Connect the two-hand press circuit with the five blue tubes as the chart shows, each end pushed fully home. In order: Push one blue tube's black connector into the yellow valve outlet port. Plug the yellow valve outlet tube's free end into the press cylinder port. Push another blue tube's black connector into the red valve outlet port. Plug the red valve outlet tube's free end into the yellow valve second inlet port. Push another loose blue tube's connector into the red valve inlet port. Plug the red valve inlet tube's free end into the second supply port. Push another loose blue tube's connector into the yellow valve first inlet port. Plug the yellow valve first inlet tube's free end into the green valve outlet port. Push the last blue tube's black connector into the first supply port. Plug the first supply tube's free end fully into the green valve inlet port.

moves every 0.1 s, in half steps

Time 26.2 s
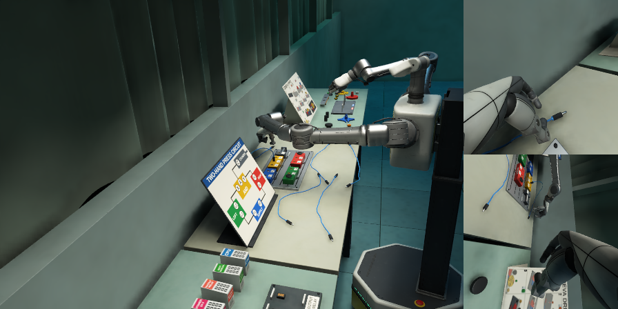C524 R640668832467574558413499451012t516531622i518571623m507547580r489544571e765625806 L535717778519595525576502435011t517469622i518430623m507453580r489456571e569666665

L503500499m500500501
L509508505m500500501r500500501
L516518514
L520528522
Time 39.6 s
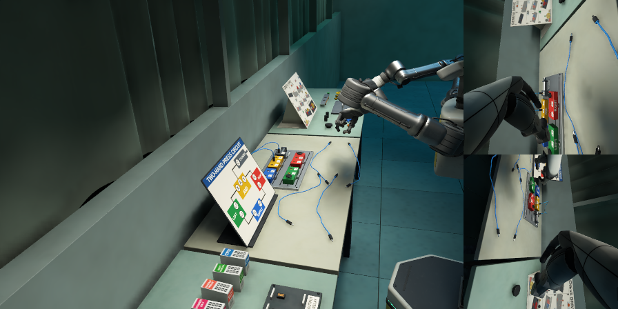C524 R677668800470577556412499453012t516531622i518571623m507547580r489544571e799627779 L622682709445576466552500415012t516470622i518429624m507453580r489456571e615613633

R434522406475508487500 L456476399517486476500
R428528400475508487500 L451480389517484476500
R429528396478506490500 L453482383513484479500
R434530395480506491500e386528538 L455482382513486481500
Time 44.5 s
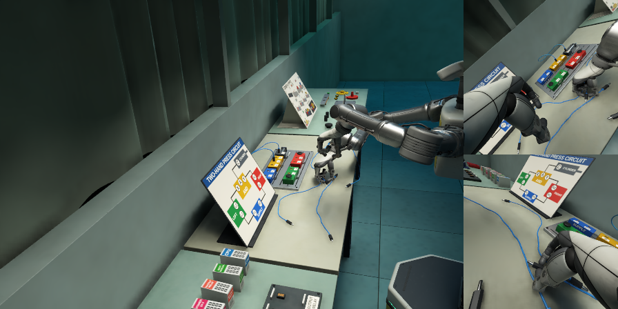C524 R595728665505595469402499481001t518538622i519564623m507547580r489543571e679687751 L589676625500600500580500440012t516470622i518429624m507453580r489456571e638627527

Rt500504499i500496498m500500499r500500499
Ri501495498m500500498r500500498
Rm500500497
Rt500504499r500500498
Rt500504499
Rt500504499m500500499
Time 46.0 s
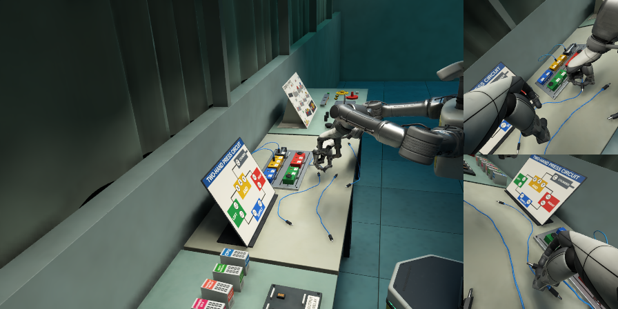C524 R592710671501599487402499483000t518540622i519561623m507547574r489545566e674669751 L589676625500600500580500440012t516470622i518429624m507453580r489456571e638627527

R474418552554506508500t501508497m500501498r500501498
R469430559556508508500t501509497i502492496
R468446565559508507500t501510497i502491496
R464460568559506507500t501511496i502490495
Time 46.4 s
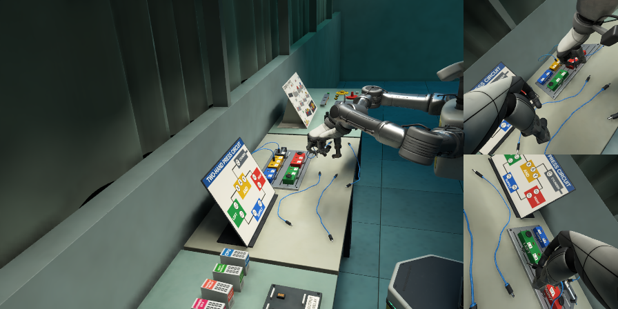C524 R586696683496597523401499487000t518541622i520561623m507548572r489546564e669648744 L589676625500600500580500440012t516470622i518429624m507453580r489456571e638627527

R463476572557506506500t501511496i501489495
R463490574557508506500t501512495e482472454
R463504572559508505500t501513495i502488494e482482452
R464516570558506503500t501514494i502487493 L504498501
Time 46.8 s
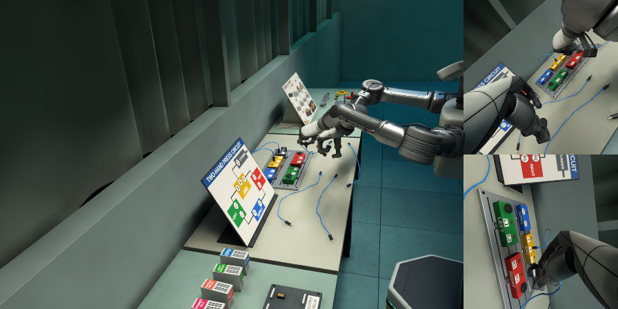C524 R576691703495575566400500493000t518541622i519561623m507548572r489546564e666641735 L589676625500600500580500440012t516470622i518429624m507453580r489456571e638626527

R467532567558506503500t502514494i503487493
R471544562558506505500t501515493i503486492m500500499r500500499
R473554554550504502500t502516493i503485492
R478558545540502501500t502516492i502484491m500500499
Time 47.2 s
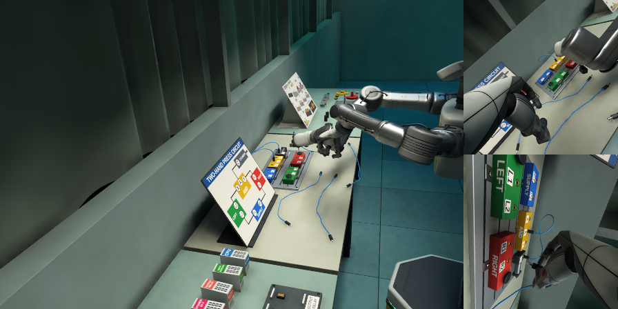C524 R569698717499542591400501498000t518541622i520561623m507548571r489546563e662648725 L589676625500600500580500440012t516470622i518429624m507453580r489456571e638626528

R487550532525500502500t502517492m500500499r500500499
R494536519512500502500t502518492i503483490
R499518510t502518491m500500499
Rt501513494i502488493m500501498r500501498
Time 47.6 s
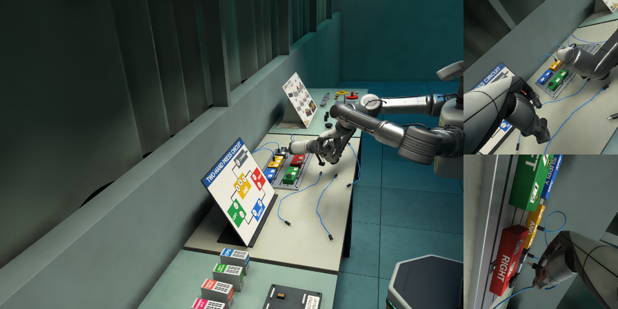C524 R567706722499531595400500499000t518541622i519561623m507548570r489546562e661656721 L589676625500600500580500440012t516470622i518429624m507453580r489456571e638626528

Rt501509496i502491496m500501498
Rt501509496
Rt501510496
Rt501510496
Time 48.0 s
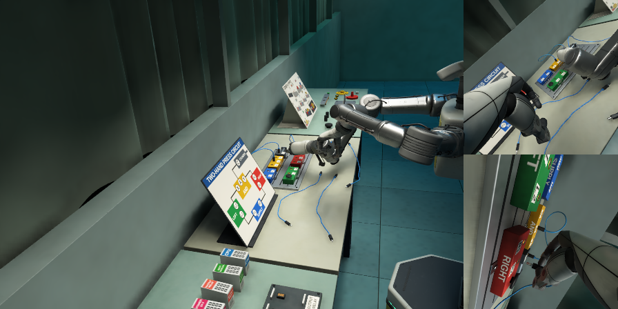C524 R567706722499531595400500499000t518541622i520561623m507549568r489547560e661656721 L589676625500600500580500440012t516470622i518429624m507453580r489456571e638626527

R506498502
R507500504
hold
hold
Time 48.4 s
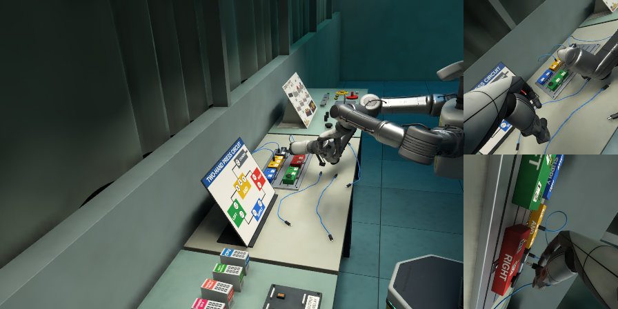C524 R567706723499531595400500499000t518541622i520561623m507549568r489547560e661656722 L590676625500600500580500440012t516470622i518429624m507453580r489456571e638626527

hold
hold
hold
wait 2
R504502499
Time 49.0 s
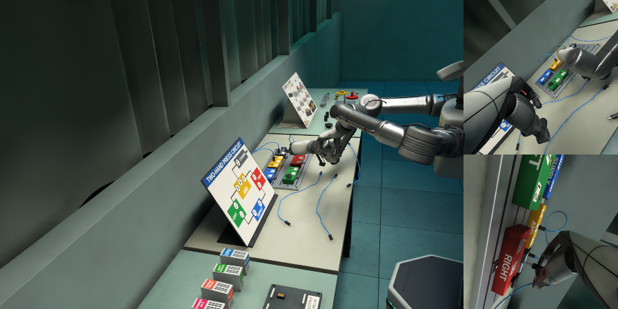C524 R567706723499531595400500499000t518541622i520561623m507549568r489547560e661656722 L589676625500600500580500440012t516470622i518429624m507453580r489456571e638626527

R507510498499500502500e498508493
R507514498501500504500e497510491
R507514498
R506512500
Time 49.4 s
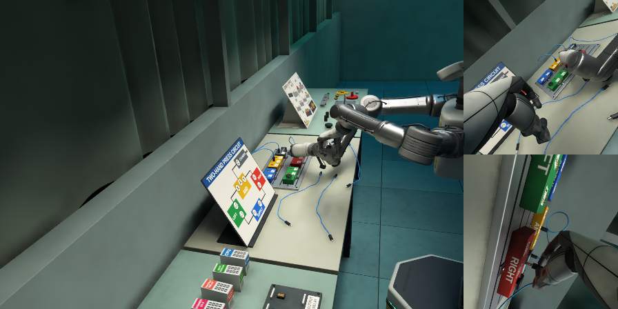C524 R568709722498531595400498499000t518541622i520561623m507549568r489547560e661657721 L590676625500600500580500440012t516470622i518429624m507453580r489456571e638627527

R504510501
R504510501
R504510501
R504510501
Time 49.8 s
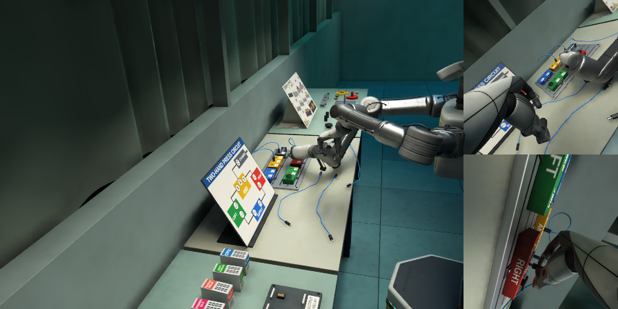C524 R568712722498531595400498499000t518541622i520561623m507549568r489547560e661659721 L590676625500600500580500440012t516470622i518429624m507453580r489456571e638627528

R502508501t501511496i501490495
R502504501t502513494i502488493
Rt502515493i502486492
Rt502518492i503484491
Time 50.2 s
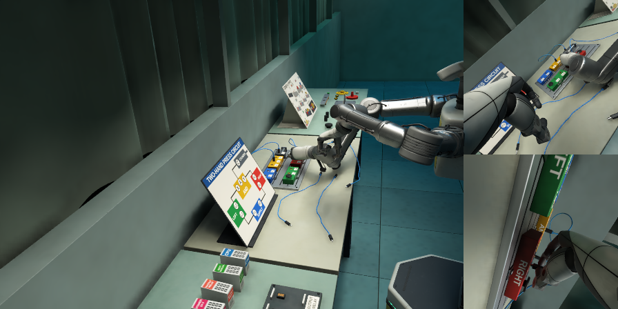C524 R568713722498531595400498499000t518540622i519560623m507549568r489547560e661660721 L590676625500600500580500440012t516470622i518429624m507453580r489456571e638627528

Rt503520491i504482490
R504502501t503522490i504481488
R504506501t503522490
R504510501t503522490
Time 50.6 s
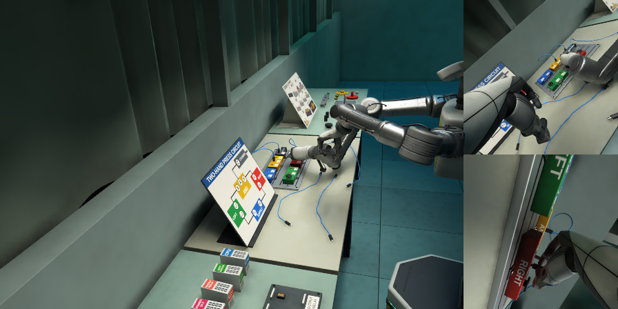C524 R568713722498531595400498499000t518541622i519561623m507549568r489547560e661660721 L590676625500600500580500440012t516470622i518429624m507453580r489456571e638627528

R503514499t503521489
R503518499t503521489i504480487
R503518499t503521489
R503522499t503521490i504480488
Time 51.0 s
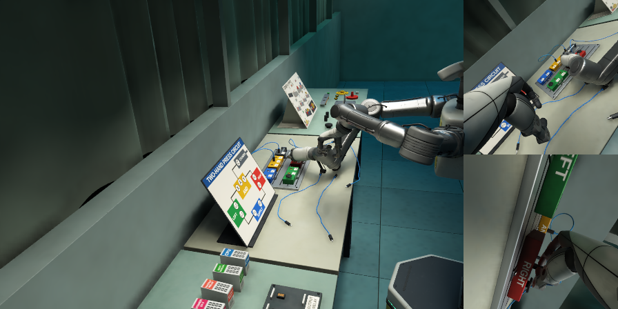C524 R568715722498530595400498499000t518541622i519561623m507549568r489547560e661662720 L590675625500600500580500439012t516470622i518429624m507453580r489456571e638627528

Rt502521490
Rt502521490
Rt502521490
Rt502521490
Rt502516492i503485491
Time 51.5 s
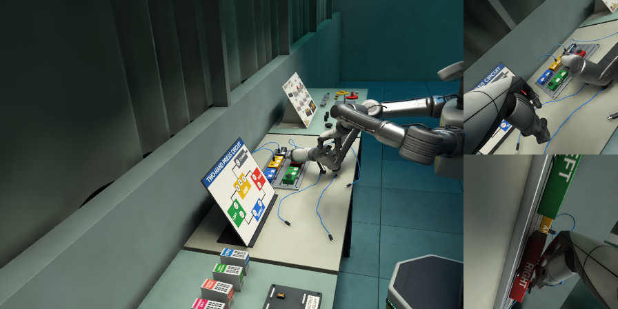C524 R568716722498530595400498499000t518541622i519560623m507549568r489547560e661663720 L590676625500600500580500440012t516470622i518429624m507453580r489456571e638627528

R503510499t500506498i501495498
R503506499t500499500i499500500
R503500499i498501500
R504492499t500499500
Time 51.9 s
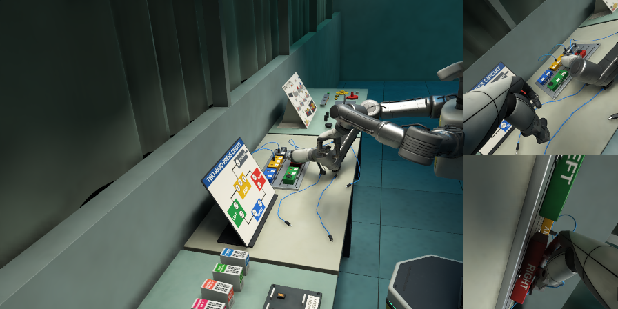C524 R568716722498531595400499499000t518539623i519561624m507549568r489547560e661663720 L589676625500600500580500440012t516470622i518429624m507453580r489456571e638627528

R505488497i500502500
R504488495t500497500i500503500
R504488489t499494500i499506500m500499503r500499503
R504484480t500499500i500501500m500499506r500499506
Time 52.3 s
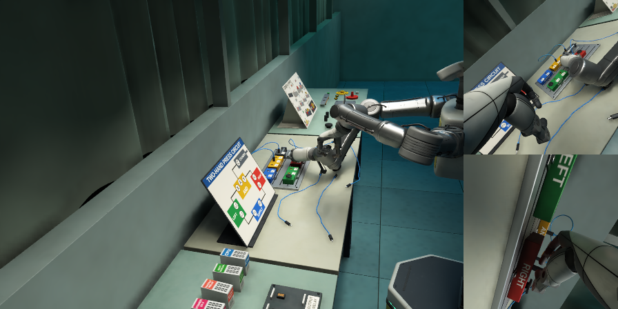C524 R568714720498531595400498499006t517535623i518566624m507548570r489546562e660661720 L590676625500600500580500440012t516470622i518429624m507453580r489456571e638627527

R504474470t500498500i500502500m500500506r500499506
R503464459t499495500i499505500m500500507r500499506e494480468
R512452451496500501500m500499506r500498505
R524440447489500501500
